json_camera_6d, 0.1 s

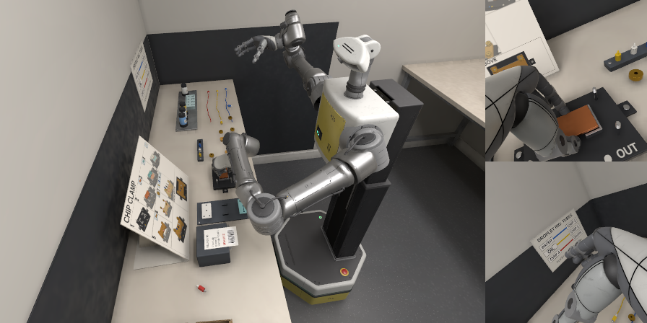R 14 -480 1200, -72 69 -7, -60 -57 56, 104, tips 9 -10 133, 25 112 135, 7 113 135, -11 113 131. L -91 45 1225, -1 52 85, 99 -11 8, 20, tips 14 -24 134, 16 -73 135, 7 -48 68, -11 -46 60. Base. Camera 891, -2 -74 -67
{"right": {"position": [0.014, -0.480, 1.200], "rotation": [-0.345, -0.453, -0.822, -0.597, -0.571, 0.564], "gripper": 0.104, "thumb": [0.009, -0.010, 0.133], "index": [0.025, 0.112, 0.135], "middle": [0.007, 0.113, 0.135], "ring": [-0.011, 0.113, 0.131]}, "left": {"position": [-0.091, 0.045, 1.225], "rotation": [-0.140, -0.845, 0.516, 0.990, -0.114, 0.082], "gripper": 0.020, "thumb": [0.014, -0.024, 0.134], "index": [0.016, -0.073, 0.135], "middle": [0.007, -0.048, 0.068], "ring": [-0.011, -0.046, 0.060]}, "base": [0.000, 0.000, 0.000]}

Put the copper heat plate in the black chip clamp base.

{"right": {"position": [0.014, -0.480, 1.200], "rotation": [-0.344, -0.452, -0.823, -0.597, -0.572, 0.563], "gripper": 0.104, "thumb": [0.009, -0.010, 0.133], "index": [0.025, 0.112, 0.135], "middle": [0.007, 0.113, 0.135], "ring": [-0.011, 0.113, 0.131]}, "left": {"position": [-0.091, 0.046, 1.226], "rotation": [-0.137, -0.845, 0.516, 0.990, -0.105, 0.089], "gripper": 0.005, "thumb": [0.014, -0.041, 0.130], "index": [0.018, -0.058, 0.132], "middle": [0.007, -0.048, 0.068], "ring": [-0.011, -0.046, 0.060]}, "base": [0.000, 0.000, 0.000]}
